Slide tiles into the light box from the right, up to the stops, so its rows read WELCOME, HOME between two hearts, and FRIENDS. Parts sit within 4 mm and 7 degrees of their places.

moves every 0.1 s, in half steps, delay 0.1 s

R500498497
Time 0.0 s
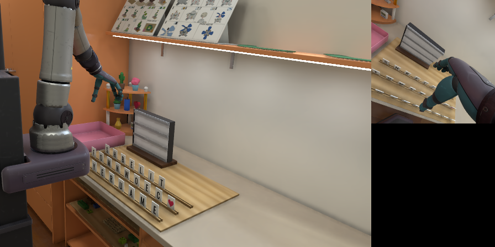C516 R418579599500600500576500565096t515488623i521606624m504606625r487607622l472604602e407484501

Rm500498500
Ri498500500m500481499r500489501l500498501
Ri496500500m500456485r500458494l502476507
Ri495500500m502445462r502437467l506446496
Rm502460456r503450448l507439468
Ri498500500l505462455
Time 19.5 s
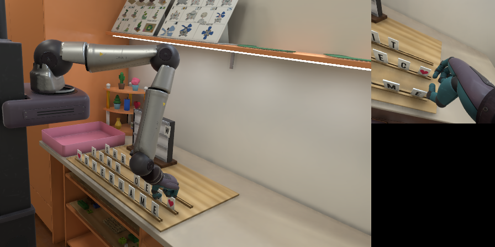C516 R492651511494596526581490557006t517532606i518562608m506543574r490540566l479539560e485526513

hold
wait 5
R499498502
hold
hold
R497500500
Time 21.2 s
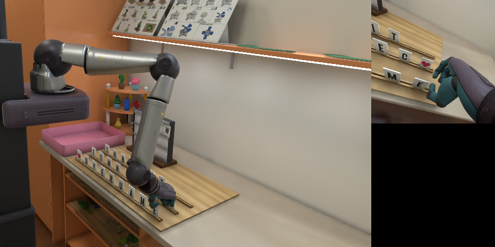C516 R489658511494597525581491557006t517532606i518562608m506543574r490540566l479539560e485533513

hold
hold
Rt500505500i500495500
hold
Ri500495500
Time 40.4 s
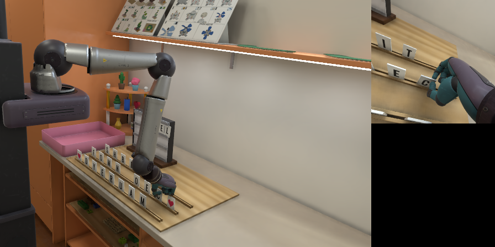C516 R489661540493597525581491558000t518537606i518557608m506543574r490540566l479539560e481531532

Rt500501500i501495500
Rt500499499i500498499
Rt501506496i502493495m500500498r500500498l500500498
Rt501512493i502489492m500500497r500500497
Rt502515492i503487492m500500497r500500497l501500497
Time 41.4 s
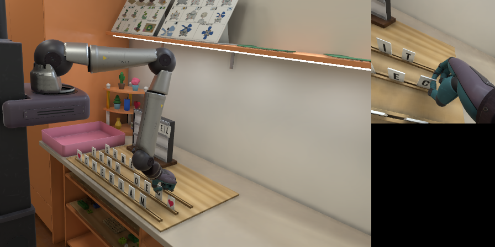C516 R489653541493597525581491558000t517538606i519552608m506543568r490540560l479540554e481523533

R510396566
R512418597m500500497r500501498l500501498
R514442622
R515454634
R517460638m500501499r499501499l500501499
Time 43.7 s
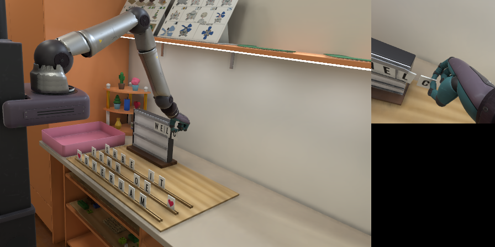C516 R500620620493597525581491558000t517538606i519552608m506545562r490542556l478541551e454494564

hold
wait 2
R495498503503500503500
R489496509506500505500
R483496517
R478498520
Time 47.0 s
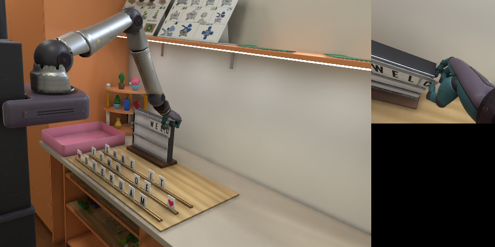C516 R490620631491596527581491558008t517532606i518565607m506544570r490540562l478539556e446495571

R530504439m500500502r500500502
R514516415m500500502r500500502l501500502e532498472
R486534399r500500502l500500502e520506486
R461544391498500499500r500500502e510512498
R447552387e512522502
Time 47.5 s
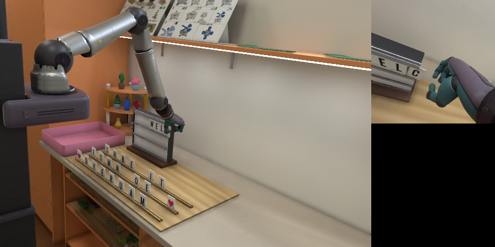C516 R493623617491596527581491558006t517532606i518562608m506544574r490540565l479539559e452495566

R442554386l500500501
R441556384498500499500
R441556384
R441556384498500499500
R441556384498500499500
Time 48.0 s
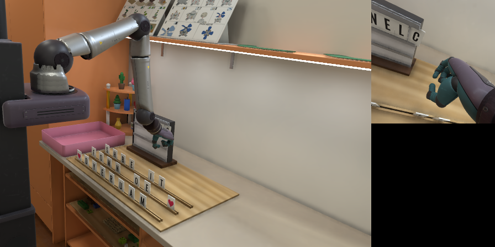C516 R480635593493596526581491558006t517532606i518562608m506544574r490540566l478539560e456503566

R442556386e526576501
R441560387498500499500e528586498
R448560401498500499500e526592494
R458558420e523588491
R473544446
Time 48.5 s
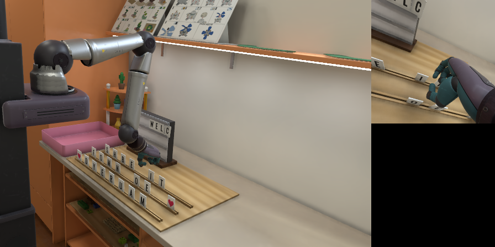C516 R469648570494597525581490558006t517532606i518562608m506544574r490540566l478539560e462521565

R485526471
hold
hold
hold
R491516508
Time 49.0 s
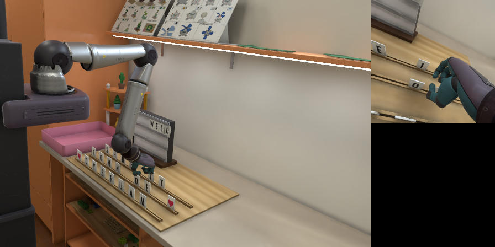C516 R466652565494597525581490558006t517532606i518562608m506544574r490540566l478539560e463526565

R483534517
R480548520
R486550517
R491534508
hold
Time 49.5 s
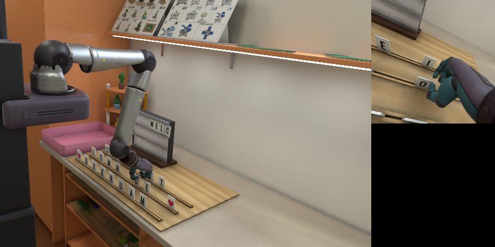C516 R463661568494597525581491558006t517532606i518562608m506544574r490540566l478539560e461534566

R498504499
Rt500505500i500495500
hold
Ri501494499
Ri501494499
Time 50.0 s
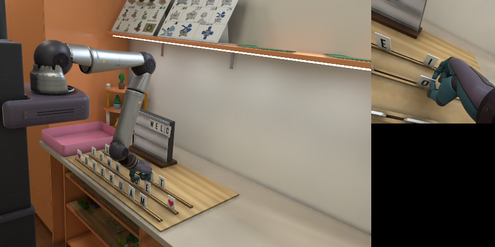C516 R463661568494597525581490558000t517536606i518558608m506544574r490540566l478539560e461534566

Ri501495500
Rt500501500i500495500
Rt500501499i500497499
Rt501507496i501492495m500500497r500501498l501501498
Rt502513492i503488491r500500497
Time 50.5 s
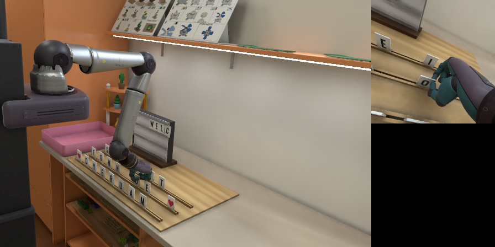C516 R463661568494597525581490558000t517538606i519552607m506544574r490540565l479539559e461534566

Rt502514491i503487490m500500497r500500497l501501497
R500494497t502516491i503486490m500500497r500500497
R500470497m500500497r500500497l500500498
R500440500m500500497r500500497l500500498
R506406508i503485490m500500497r500500497l500500498
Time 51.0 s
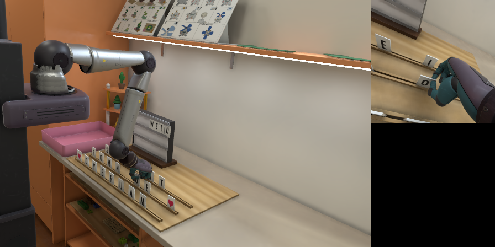C516 R463657568494597525581490558000t517538606i519552608m507544568r490540561l479540555e461530566

R514388520
R535394545m500500497r500501497l500501498
R551412570e469384500
R566432590m500500497l500501498e467402501
R572444600m500501498r499501499l500501498e469422500
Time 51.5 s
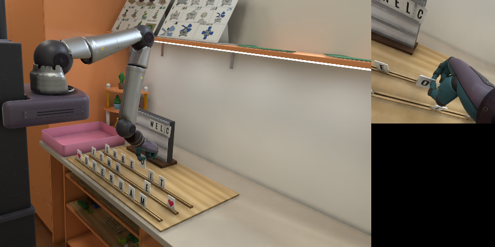C516 R471637579494597525581490558000t517538606i519552608m507544564r490541557l478541552e457506566

R575450603e475436495
R577454604e481452494
R577454604r500501499e484460494
R577454604e492474494
R577454604e495482493
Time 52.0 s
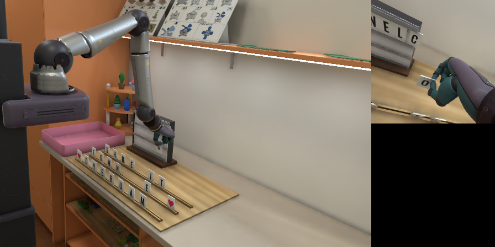C516 R487628602493597525581491558000t517538606i519552608m507545563r490542556l478542551e453495565

R575454600e502490491
R565460584e505498494
R551466567e508502494
R530480539e505502497
Re503504500
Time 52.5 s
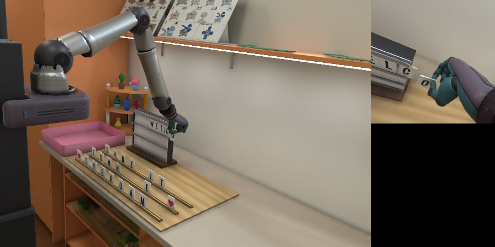C516 R500620620493597524581491558000t517538606i519552608m507545563r490542556l478542551e454494563

hold
hold
R493498502503498500500
R489498507504498501500
R483498514
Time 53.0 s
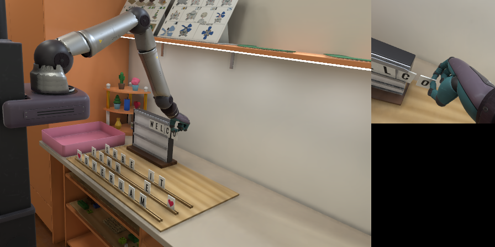C516 R500620621493596525580490559000t517538606i519552608m507545563r490542556l478542551e454494564

R479498519503500500500
R474498525
R472498526
R470498529
R470498529
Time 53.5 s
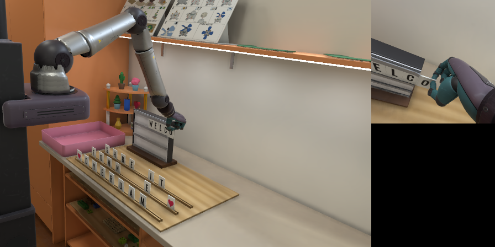C516 R495620626493596527580489558000t517538606i519552608m507545563r490542556l478542551e449494568

R471498528
R476498522
R484498513
hold
hold
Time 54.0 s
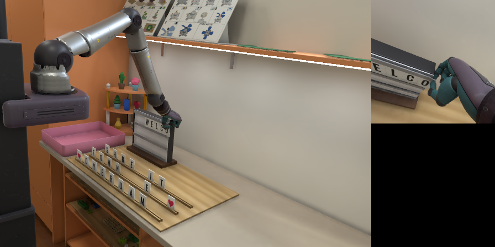C516 R490620631493596526581489558000t517538606i519552608m507545563r490542556l478542551e445495572

hold
Rt501508496i501492495
Rt500499500i500499500
Rt500497500i499502500
Rt500495501i498504500
Rt500492501i498511500m500499503r500499502l500499501
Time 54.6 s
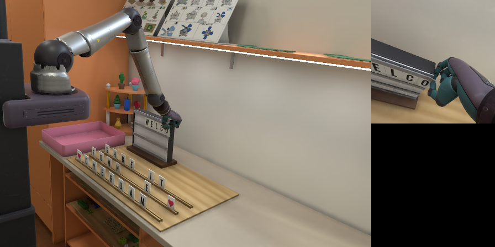C516 R490620631493596527581490558000t517536606i519553608m507545563r490542556l478542551e445495572

Rt500495500i498511499m500499507r500497503l501497503
Rt500498499i498509499m500498507r500498506l500499504
Rt500501499i500502499m500500506r500499504l500499503
R510498485t500501500i500498500m500500504r500500503l500501504
R528498466m500500503r500500502l501499504
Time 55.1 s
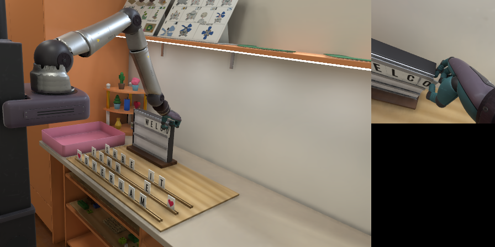C516 R490620631493596527580489558007t517532606i518564607m507543571r490540561l478540555e445495572

R535502438r500500502l501499504e540496465
R528510408r500500502e544494461
R507520386r500500502
R491528374r500500502
R481536371
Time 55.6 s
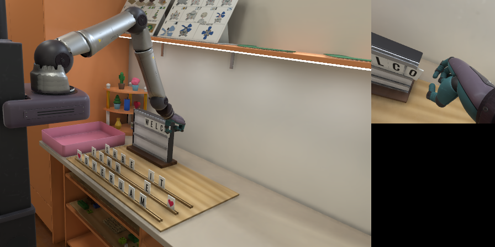C516 R495622615494596527581489558006t517532607i518562608m507543573r490540565l479539559e453494564

R478538368499500502500m500500501
R475538369
R475536369
R475538369
R476538370e543538468
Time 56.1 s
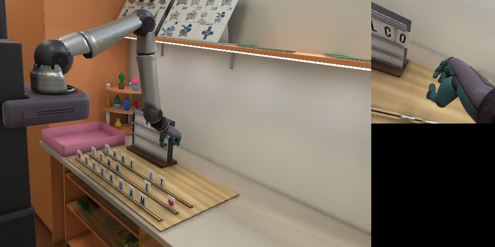C516 R490630588493596526581490558006t517532607i518562608m507543574r490540566l479539560e462498556

R475538372498500499500e543544465
R475536372e544548461
R474536370e547554453
R475536369
R476538370499500502500
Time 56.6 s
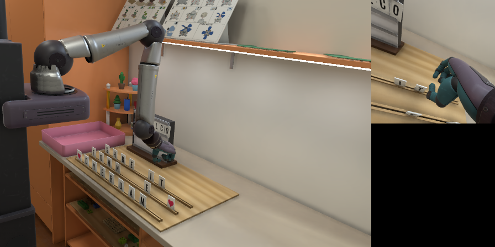C516 R485638560494597525580490558006t517532607i518562608m507543574r490540566l479539560e472508548

R476538370
R475540372
R474542373
R476544386
R481544408e521572447
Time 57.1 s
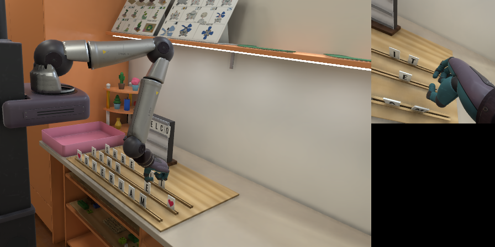C516 R480647533493597525581491558006t517532607i518562608m507543574r490540566l479539560e481523533

R488536440
R492522469
hold
hold
hold
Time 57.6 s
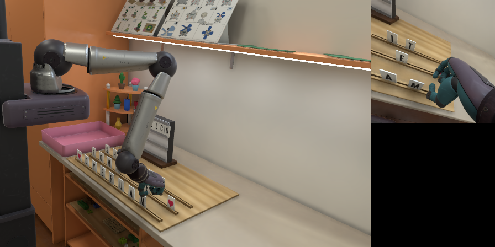C516 R479652523493597525581491559006t517532607i518562608m507543574r490540566l479539560e483530528

R489516509500502500500
R483532517
R478548520
R483548517498500499500
R488534508
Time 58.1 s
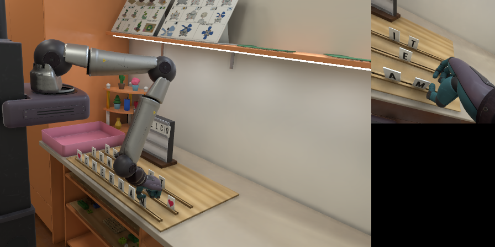C516 R476659526493597525581491558006t517532607i518562608m507543574r490540566l479539560e482536529

R495516503
hold
Rt500505500i500495500
hold
Ri500495500
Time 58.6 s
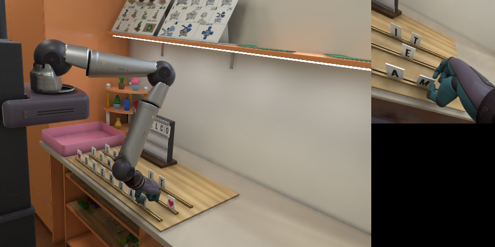C516 R475661526494597524581491558001t517535607i518559608m507543574r490540566l479539560e482538529

Ri500495500
Ri500495500
Rt500501500i501495500
Rt500502500
Rt500499500i500499500
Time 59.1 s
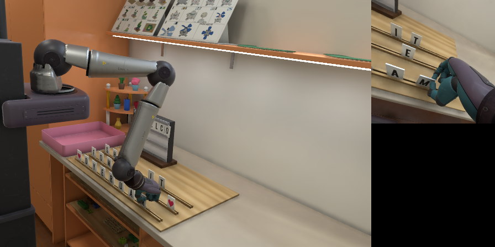C516 R475661526494597524581491558000t517537607i519553608m507543574r490540566l479539560e482538529

Rt501505496i501495496m500501499r500501499l500500499
Rt502512492i502489492m500500497r500500497l500500497
R498496499t502516490i503486490m500500497l501500497
R498474499t502515491m500500497r500500497
R499444502t502516491m500500497r500500497l501501497
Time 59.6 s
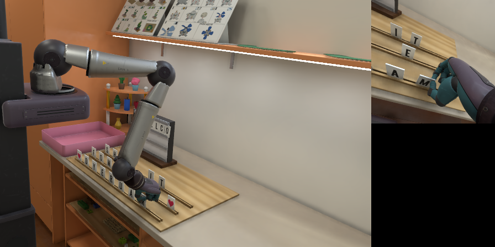C516 R475660526494597524581491558000t518538606i519552607m507543571r490540563l479539557e482537529

R501410511m500500497
R505392525i503486490m500500497r500500497l500500498
R514400554m500500497r500501497l500500498e477388549
R521420583
R528444610m500500497r500501498l500501498
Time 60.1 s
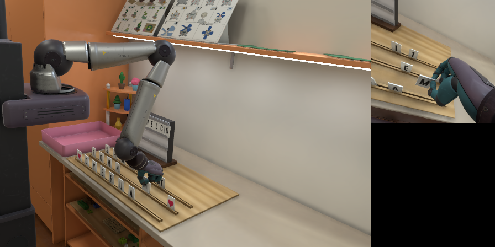C516 R478641534494597524581491558000t517538606i519552608m507543566r490541558l479540553e479517536

R531458621
R533466625
R533470625m500501498r499501499l500501499
R533470625
R533470625e450454552
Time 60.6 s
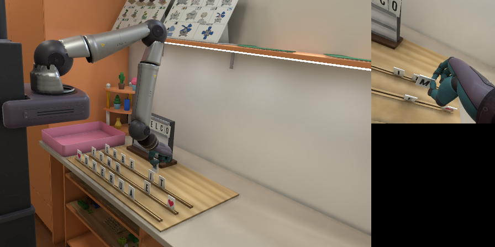C516 R485634560493597524581491558000t517538606i519552608m507544563r490542557l478541551e469502549

R533468625r500502499
R533468625
R533468625
R534470623
R534470623
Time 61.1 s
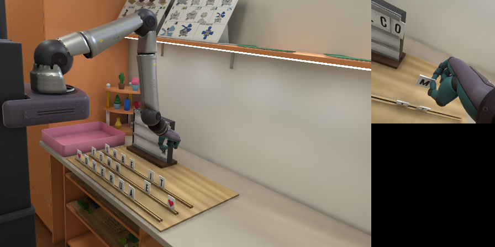C516 R492627588493597524581491558000t517538606i519552608m507545563r490543556l478541551e460494557

R534470623
R533468625
R533468619
R528472603
R521478581501498498500
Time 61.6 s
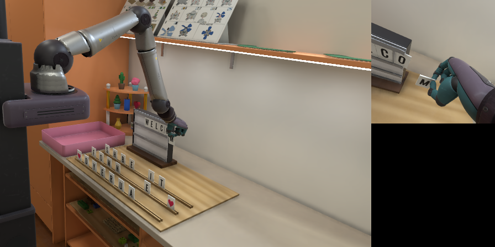C516 R499621614493597524581491558000t517538606i519552608m507545563r490543556l478541551e454493563

R514486546
R504492519
hold
hold
hold
R497500500503500503500
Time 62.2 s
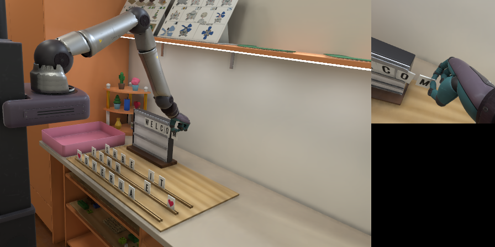C516 R501620620494597524580490559000t517538606i519552608m507545563r490543556l478541551e454494564

R493500505
R485500511505500504500
R479500519
R474500525e474502525
R472498526500500500500
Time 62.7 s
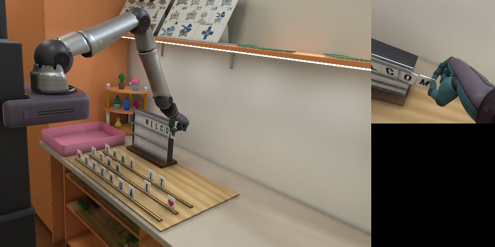C516 R498620623492596526581491558000t517538606i519552608m507545563r490543556l478541551e453495565

R470498529
R467498533
R470498529
R477498525
R487498512
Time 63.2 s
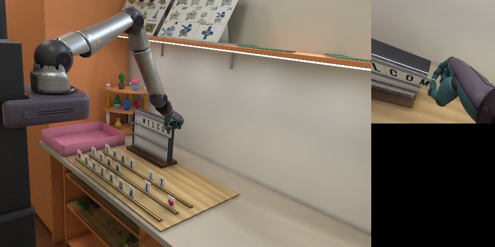C516 R492620630492596526581491558000t517538606i519552608m507545563r490543556l478541551e446495571

R493498505
hold
hold
hold
Rt501508495i501492495
Rt500499500i500499500
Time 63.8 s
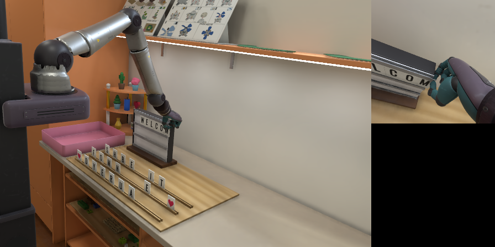C516 R490620631492596526581491558000t517538606i519552608m507545563r490543556l478541551e445495572

Rt500498500i500502500
Rt500496501i500505500
Rt500493500i499510500m500499503r500499502l500499501
Ri499509500m500499506r500496504l501497503
Rt500498500i499505500r500499505l501498505
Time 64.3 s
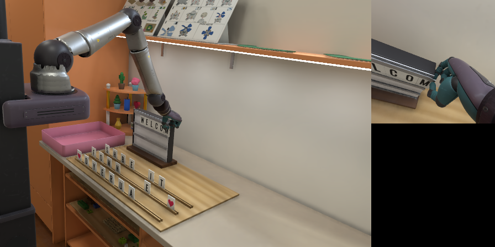C516 R490620631492596526581491558004t517533606i519560608m507544564r490542557l478541552e445495572

Rm499500506r500499503
R509498486m499500506r500500502l500500502
R526496467r500500502l500500502
R533502439r500500502
R527514413i500499500r500500502
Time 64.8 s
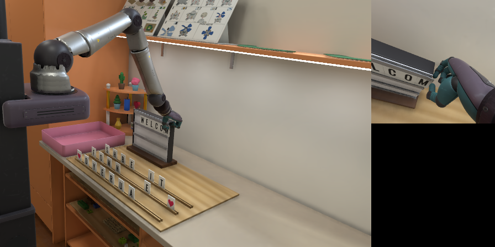C516 R493620629492596526581491558006t517532607i518563608m506543573r490541562l478539557e448495569

R507528393r500500502l501500502
R486538383500500500500r500500502
R474544379r500500502
R470546378498502499500l500500501e525524489
R470548378e527530489
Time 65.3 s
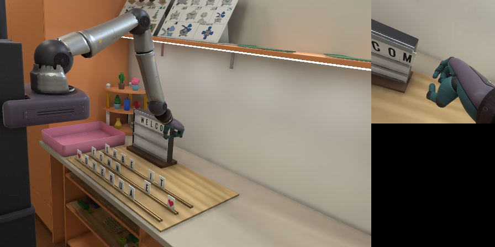C516 R493627606492596526581491558006t517532607i518562608m506543574r490541565l479539559e456496563

R470548378e530534486
R470548378e538542480
R470548378
R470548378
R470548378498500499500
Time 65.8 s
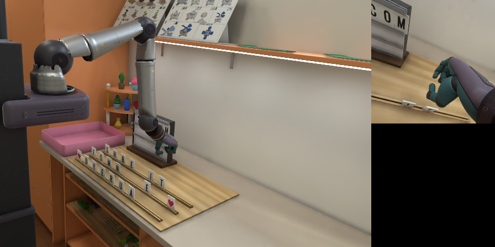C516 R487637580493596526581491558006t517532607i518562608m506543574r490541566l479539560e464506559

R469548379
R469552382
R471554395
R477552415
R485538443
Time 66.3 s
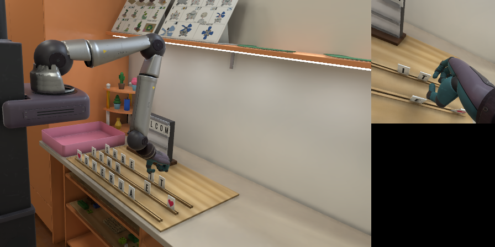C516 R480648556494597525581491558006t517532607i518562608m506543574r490541566l479539560e473521551

R492522472
R496508489
hold
hold
hold
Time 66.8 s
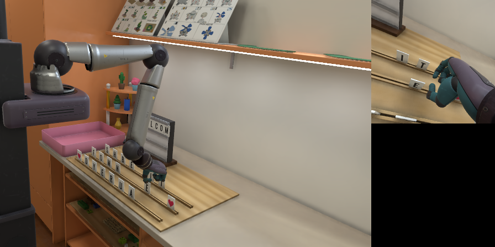C516 R479652550493597525581491558006t517532607i518562608m506543574r490541566l479539560e474525549

R491516508
R483534517
R480548520e490548518
R485548518
R491534508
hold
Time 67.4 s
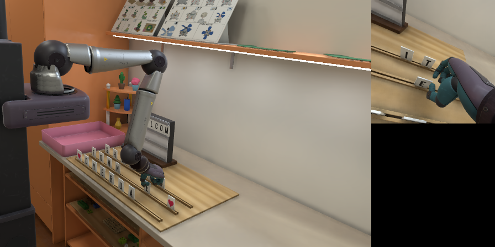C516 R476660554493597525581491558006t517532607i518562608m506543574r490541566l479539560e473533551

R498504499
Rt500505500i500495500
hold
Ri500495500
Ri501495500
